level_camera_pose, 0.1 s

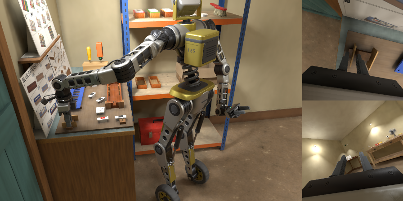R 569 724 1231, 45 -49 -74, -76 22 -61, 40. L -396 619 943, 0 100 0, -16 0 99, 22. Base. Camera 1504, 0 47 88, 100 1 0
R642681558545451426424522439040 L401655486500600500484500599022 B500500500

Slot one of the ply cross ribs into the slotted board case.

L401655486500600500484500599000
